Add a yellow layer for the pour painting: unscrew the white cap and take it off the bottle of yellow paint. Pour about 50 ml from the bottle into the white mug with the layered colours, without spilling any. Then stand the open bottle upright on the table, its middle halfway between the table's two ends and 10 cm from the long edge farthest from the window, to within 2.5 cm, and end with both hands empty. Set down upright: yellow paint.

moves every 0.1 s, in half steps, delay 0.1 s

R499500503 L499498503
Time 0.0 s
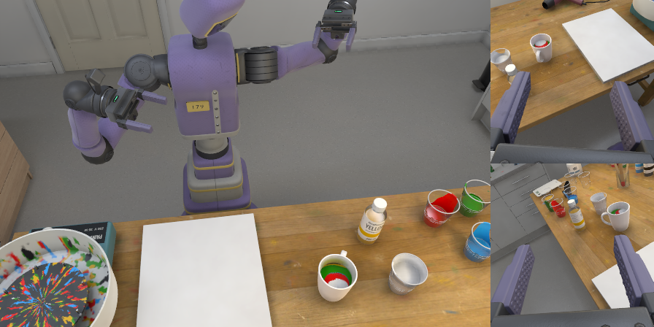C548 R452631404596507472471519406068e397681429 L549621451470529409408515536068e559659513

L498498501
L497496497499500498500
R496498501 L496494493501500496500
L496492487502500493500e506482494
L495490478503500491500e510474493
L493488471504502486500e510472486
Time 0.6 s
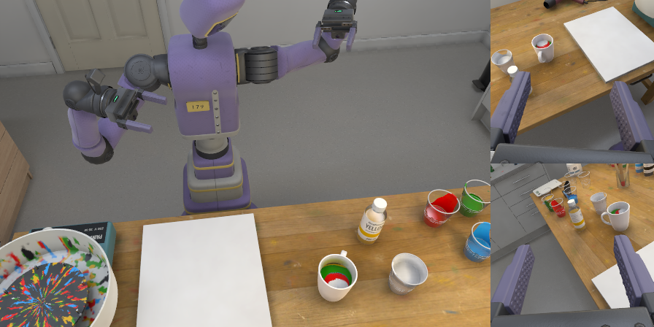C548 R452631403596507472471519406068e397681429 L548620449471531409408518536068e559657512

L491488463504504486500e512466479
L488490455504504486500e514464472
L486492448503506484500e516466466
L483492440502508485500e517468459
L480498435500510487500e517474453
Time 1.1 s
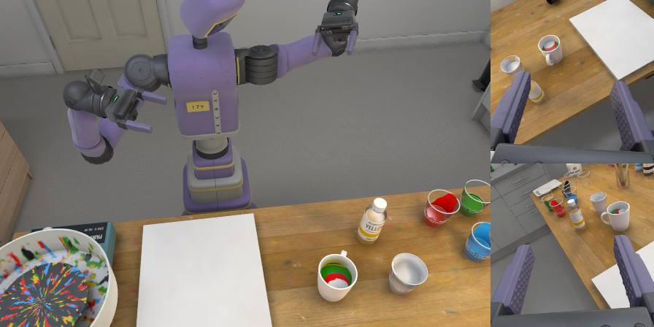C548 R452631403596507472471519406068e397681429 L546617437472539412413528540068e563648505

L479504431498512488500e516480445
L477510427500514492500e515488441
L477518426499516496500e513498435
L479526425498516501500e509514436
L482534428495512506500e509522436
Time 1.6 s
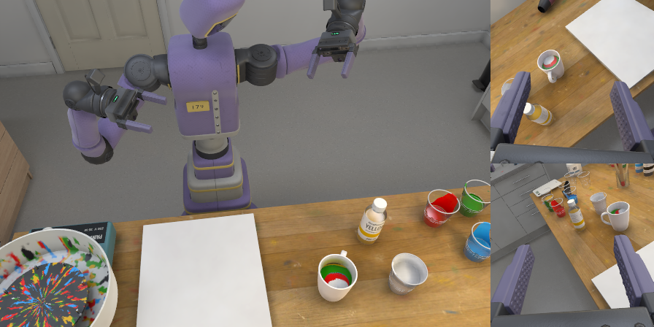C548 R452631403596507472471519406068e397681429 L540620417465542416421535551068e567644490

Re502502499 L487542431495510510500e505538442
L494550435496506514500e500552448
L505560442497502518500e497562457
L514570450498498520500e493570471
L525578459498492521500e488572483
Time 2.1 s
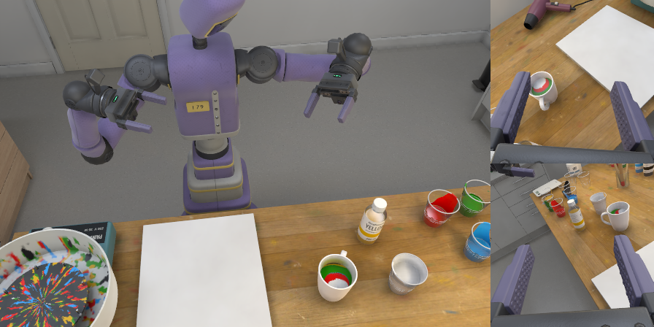C548 R452631403596507472471519406068e397681429 L538632397454535419422529556068e568655476

L537584470500486521500
L546590479504480520500
L552596492505476517500
L556600504507474515500
L559600515508472512500e477548539
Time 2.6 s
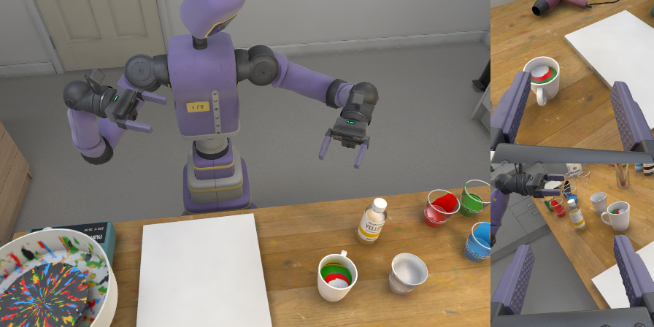C548 R452631403596507472471519406068e397681429 L550656389460527412411512544068e563675477

L560596525509470510500e478536545
L559590534513472507500e478530545
L555582542512474505500e479524540
L549572543511476503500e479518540
L543562543513478500500e482510535
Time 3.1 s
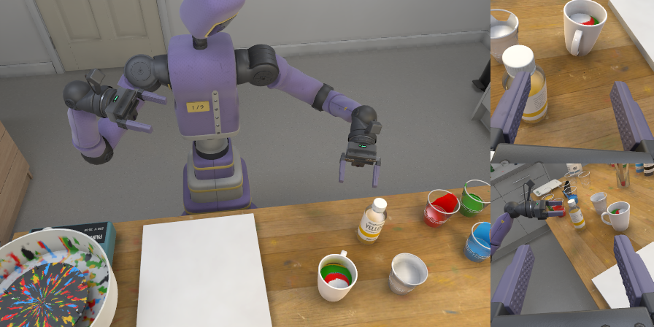C548 R452631404596507472471519406068e397681429 L567682396481532407402500520068e556686489

L533550540510482499500e486506528
L525536534508486498500
L516526524506490498500
L509514514504494499500
hold
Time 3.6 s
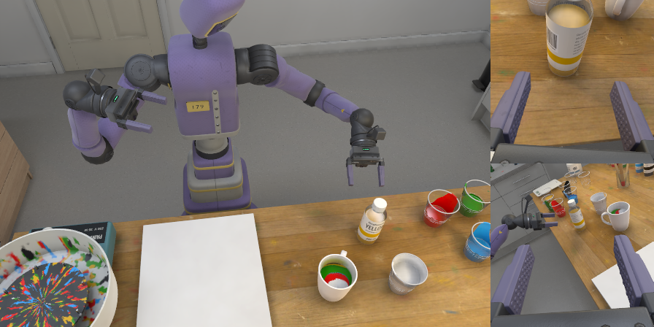C548 R452631404596507472471519406068e397681429 L576695406496540408400500504068e552689498

hold
hold
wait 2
L495496504
hold
L497496503
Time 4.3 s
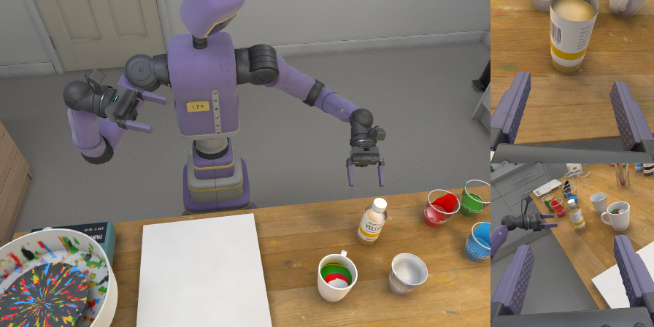C548 R452631403596507472471519406068e397681429 L577696406497541409400500503068e552689498

hold
hold
R503502503513504500500 L498502494498500501500
R511508501528508504500 L500508485
R520516498550516505500 L499514471494500500500
R529520497569526508500 L500520458492500500500
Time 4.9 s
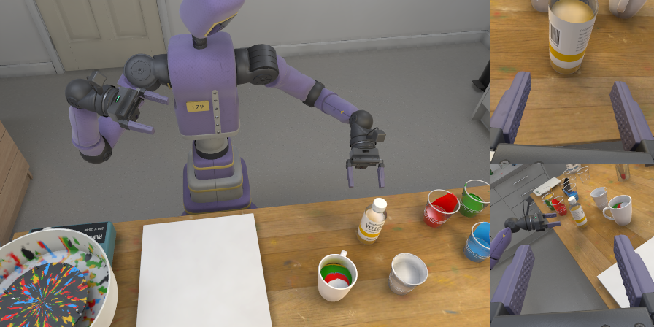C548 R454632403595512470468528410068e396679429 L577697405497540408400500503068e552689497

R533524498581536506500e495452476 L502526451490500501500
R533526498585544505500e509450470 L500528448487500500500
R533526498582550502500e523450466 L500528446487500500500
R534526500580556500500 L500524446487500500500
R534526500573560500500 L499516450485500500500
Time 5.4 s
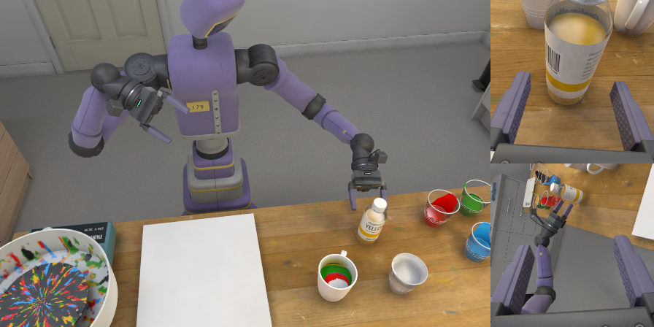C548 R463639402580542458443576468068e397667422 L577704390497531405400500503068e550694485

R532524501566562498500e538444474 L497510457485500500500
R525520500556558497500e524442484 L497508465487500500500
R517514501543550497500e518448490 L496504474491500499500
R511510503529536497500e511464495 L495500483494500500500
R507504502516520497500e506478498 L497500490
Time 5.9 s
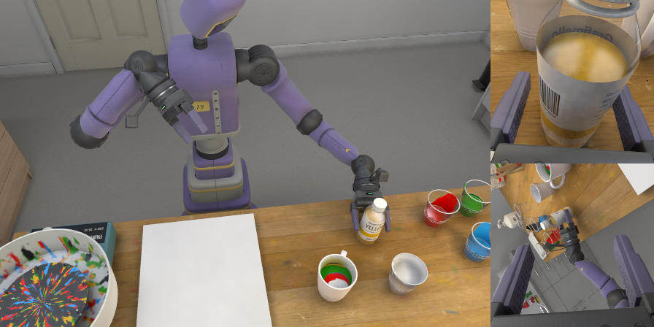C548 R472645401556568453449574544068e405651416 L577708379496519402400500504068e546697472

R501500502506510498500 L497498497
R499500503502502499500
hold
hold
R497498503
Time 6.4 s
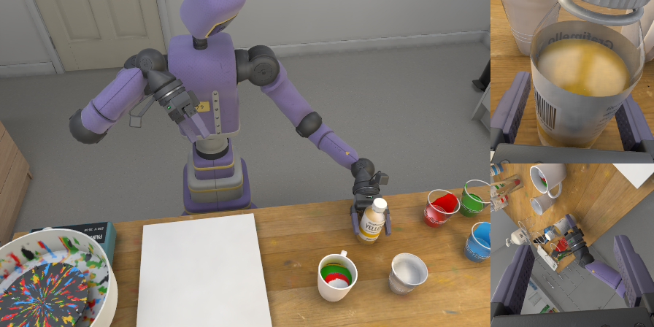C548 R473646401552571452454570554068e406648416 L577708377496518402400500504068e545697470

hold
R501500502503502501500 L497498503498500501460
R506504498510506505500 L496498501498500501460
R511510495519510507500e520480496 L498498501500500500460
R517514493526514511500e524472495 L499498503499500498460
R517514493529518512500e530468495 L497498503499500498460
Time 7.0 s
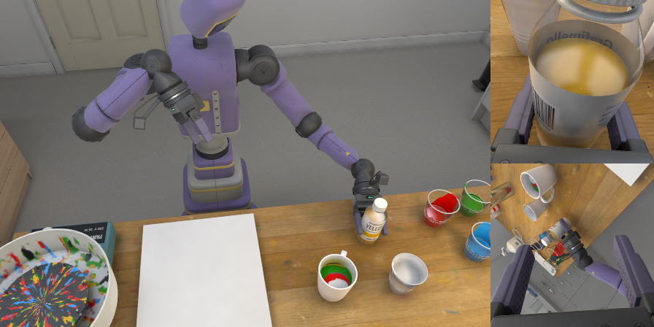C548 R475648400547578458455562564068e408646415 L577708377496517402400500504051e545697469

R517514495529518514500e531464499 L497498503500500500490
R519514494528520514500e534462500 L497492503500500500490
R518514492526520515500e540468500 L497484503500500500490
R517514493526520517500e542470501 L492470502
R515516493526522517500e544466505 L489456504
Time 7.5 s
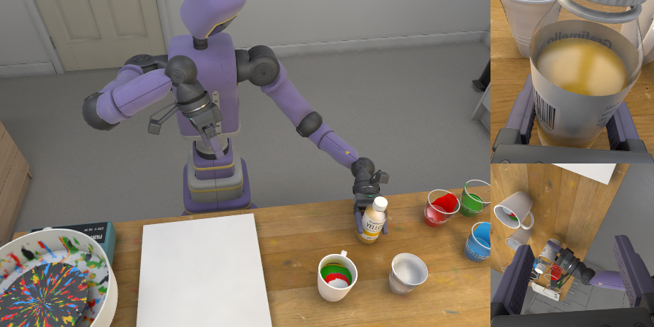C548 R481653397528593475462535586068e417636415 L577706377496517402400500503051e546697470

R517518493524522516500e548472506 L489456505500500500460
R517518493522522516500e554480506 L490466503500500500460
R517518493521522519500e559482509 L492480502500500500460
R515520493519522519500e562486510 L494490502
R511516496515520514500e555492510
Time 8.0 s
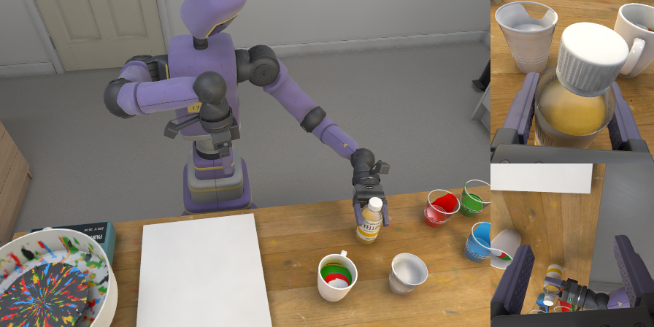C548 R486658394507599493478509597068e431628416 L575698377497518402400500503053e549695474

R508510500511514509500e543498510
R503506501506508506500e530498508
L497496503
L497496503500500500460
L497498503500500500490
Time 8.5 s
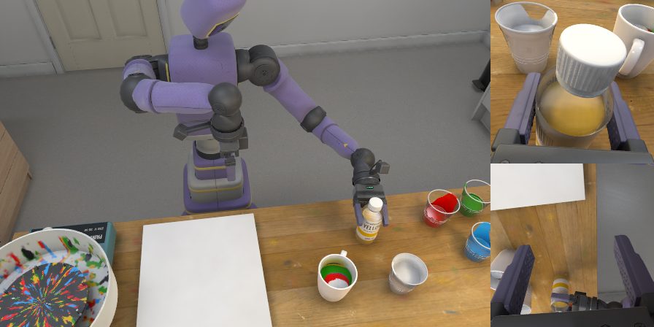C548 R488660393500600500487500599068e439626418 L575698377497518402400500503051e549695474

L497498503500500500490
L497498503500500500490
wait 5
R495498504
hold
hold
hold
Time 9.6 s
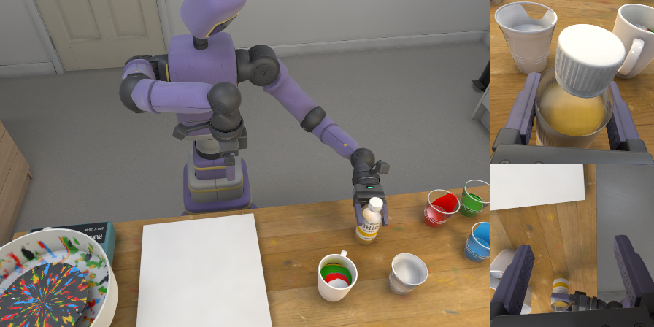C548 R488660393500600500487500599068e439626418 L575698377497518402400499503050e549695474

R495500504500500500476 L499496503500500500513
hold
hold
L497498503
hold
hold
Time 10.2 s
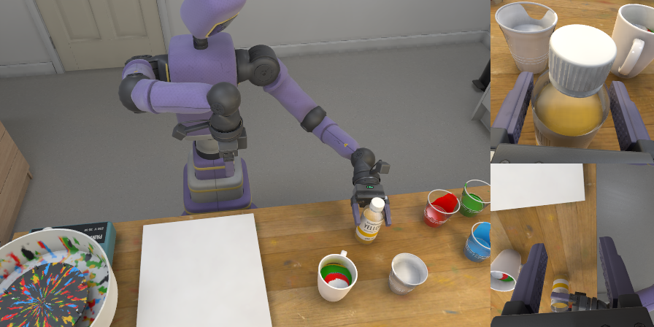C548 R488660393500600500487500599044e439626418 L575698377497518402400499503063e549695474

L496500501
L496504501
L499514503
L499526503499500498500
L497530503
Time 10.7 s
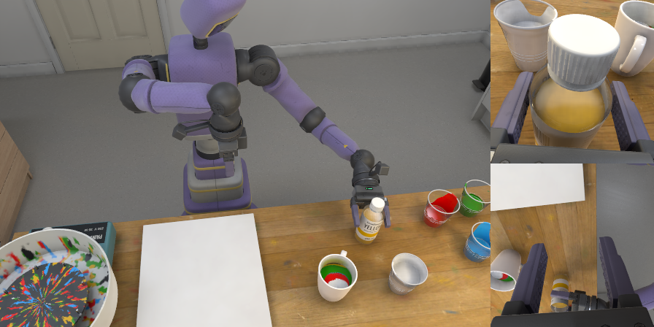C548 R488660393500600500487500599044e439626418 L575700377497518402400499503063e548696473

L497528503
L499522503
L499514503
L496506501
L496500501
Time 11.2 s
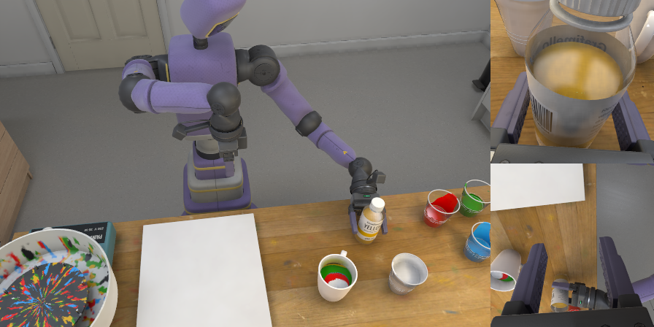C548 R488660393500600500487500599044e439626418 L575708377497518402400500503063e545698472

hold
hold
L497498503498500501460
L497498503498500501460
L499496503500500500460
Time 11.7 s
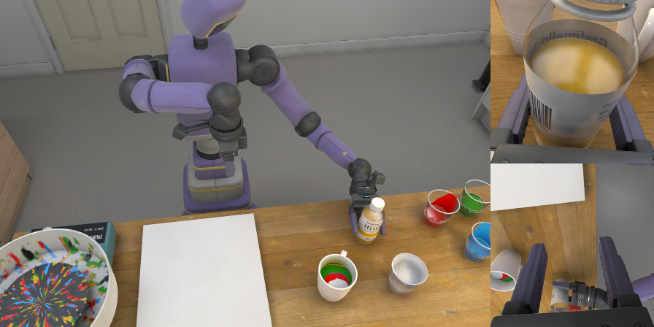C548 R488660393500600500487500599044e439626418 L575708377497517401400500503052e545698471

L499496503500500500490
L497496503499500498490
Re508496504 L497496503499500498490
R499498503
hold
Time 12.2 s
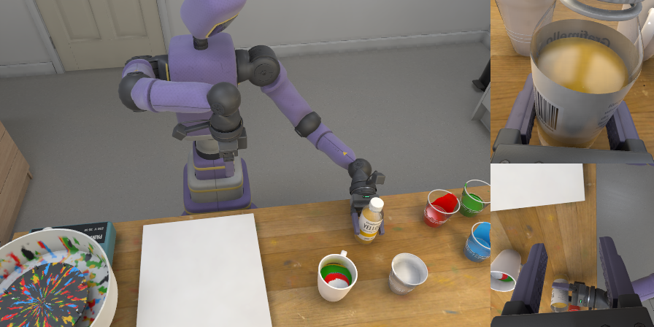C548 R488660393500600500487500599044e439626419 L575708377497517401400500503050e545698471

L496492501
R497500505499500498500 L494484502
L493472504
R497500503 L489458505
L489454504
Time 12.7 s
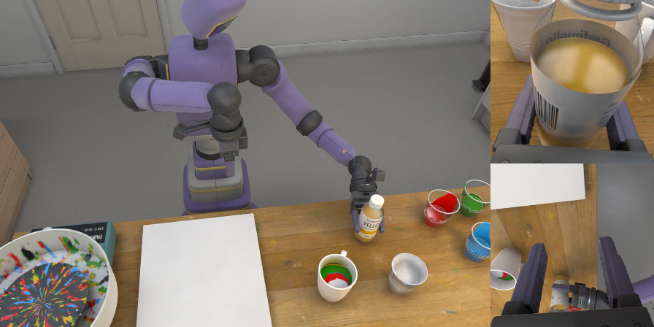C548 R488660393500600500487500599044e439625419 L574705377497517401400500503050e546698472

L490464503500500500500
L492478502
L495488504
hold
hold
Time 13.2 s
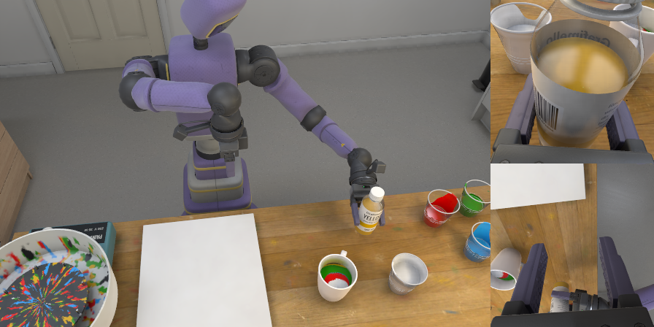C548 R488660393500600500487500599044e439625419 L573698378497517402400500503050e549695475

hold
L480496504500504500500
L460496506500508500500
L433496508500514500500
L409496510500518500500
R497500503 L395498512500520500500e481516512
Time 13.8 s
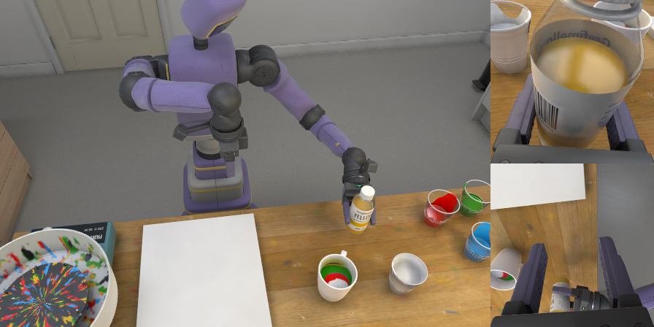C548 R488660393500600500487500599044e439625419 L565698379491517402400500509050e548696478

R497502503 L389498514500522500500
R497504503 L387496512500524500500
R497504503 L389496514500524500500
R497504503 L389498514500524500500
R497506505 L389496514500524500500
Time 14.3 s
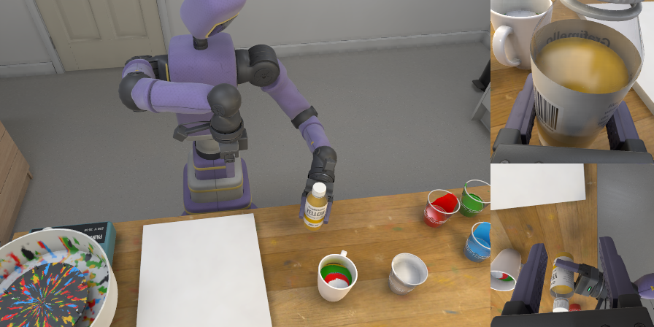C548 R488661393500600500487500599044e439626419 L536698382472518406404500529050e543700482

R497508503 L389496514500522500500
R497508503 L389498514500522500500
R497510503 L389496514500524500500
R497512503 L392496515500524500500
R497516503 L398498515500522500500
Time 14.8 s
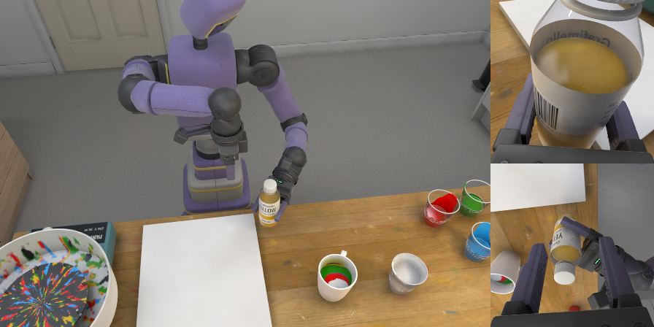C548 R488663393500600500487500599044e438627418 L506698385453518414412500548050e535705480

R497518503 L407498512500520500500
R497528503 L430496509500516500500
R497538503 L454496508500510500500
R499538503 L476498505
R499532503
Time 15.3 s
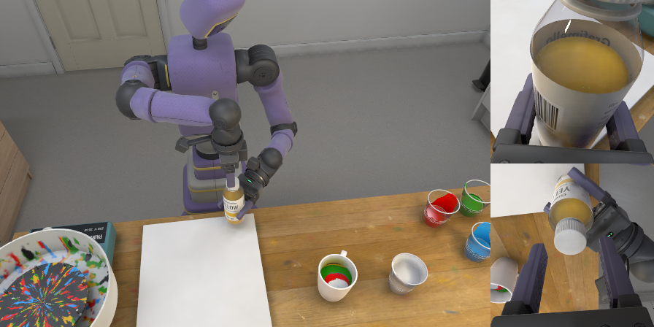C548 R488671393500600500487500599044e437630416 L485698388440518422421500561050e527708476

R497522503
R497514503
hold
hold
hold
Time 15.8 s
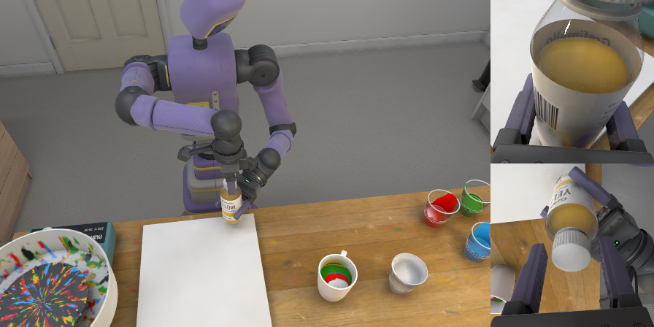C548 R488677393500600500487500599044e436633415 L484698388440518422421500561050e527708476

hold
hold
L499498503
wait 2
R497500503500500500460
R497500503500500500460
R497498503500500500460
R497498503500500500467
hold
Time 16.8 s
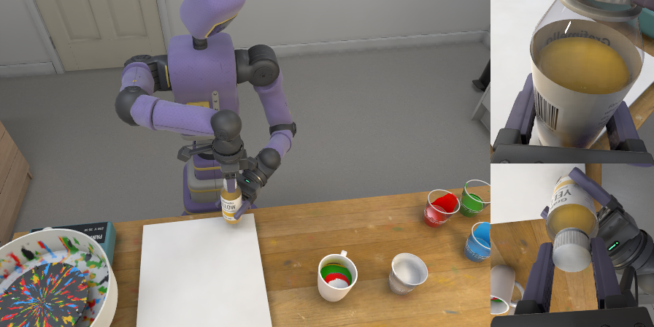C548 R488677393500600500487500599030e436633415 L485698388440518422421500561050e527708476

hold
R497498503500494500500
R497498503500454500500
R497498503500412500500
R497498503498394501500
R497498503498392501500
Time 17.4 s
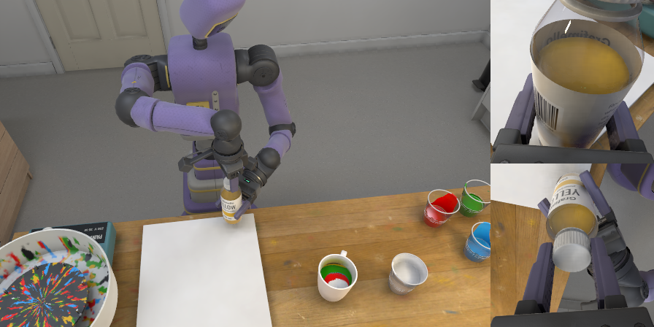C548 R488677393500600500446500584030e436633415 L485698388440518422420500561050e526709477

R497498503500392500500
R497498503500392500500
R499498503500390500500
R499498503498392501500
R497498503498392501500
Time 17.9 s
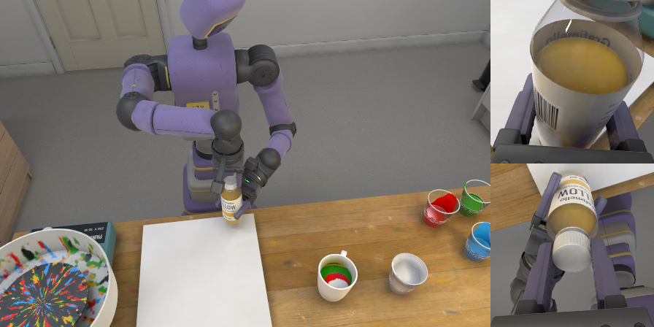C548 R488676393500600500400500496030e436636414 L485698388440518422421499561050e527708476

R497498503500392500500
R497498503500392500500
R499498503498390501500
R499498503498390501500
R499498503500392500500
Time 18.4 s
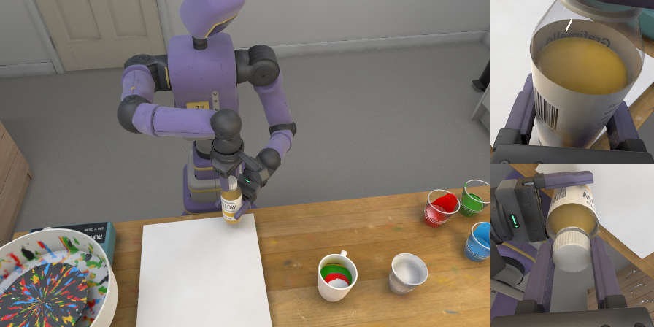C548 R488676393500600500443500418030e436637414 L485698388440517422421499561050e527708476

R497498503500392500500
R497498503500392500500
R499498503500392500500
R499498503500392500500
R499498503500392500500
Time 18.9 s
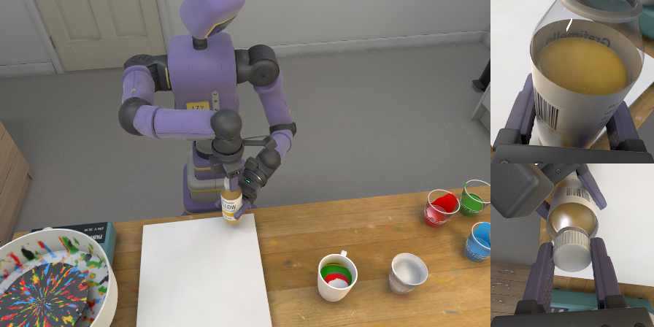C548 R488676393500600500551500414030e437639414 L485698388440517422421499561050e527708476

R497498503500392500500
R497498503500392500500
R497498503500392500500
R499498503500392500500
R499498503500392500500
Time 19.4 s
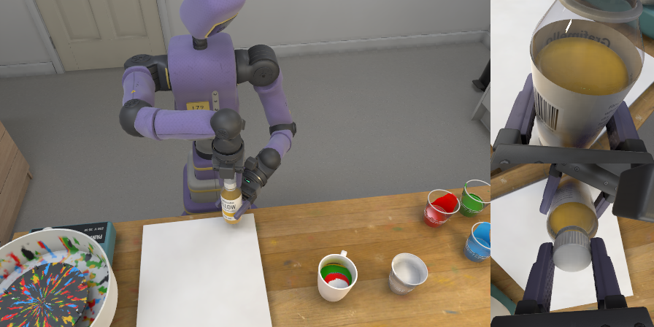C548 R488676393500600500600500500030e437640414 L485698388440518422421500561050e527708476

R497498503500392500500
R497496503500400500500
R497492503500438500500
R497490503500478500500
hold
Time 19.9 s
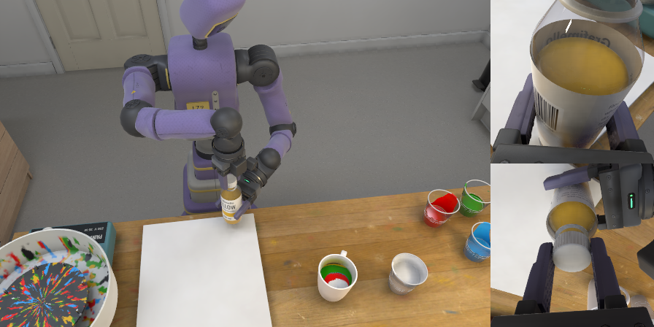C548 R488675393500600500571500571030e438640414 L485698388440518422421500561050e527708476

hold
hold
R497474503499502498504e504478505 L499498503500500500504
R490452503499504498500e499462509
R469460501499516498500e478474503 L506496498503498503500
R448482500500530500500e456482499 L515496489508494506500
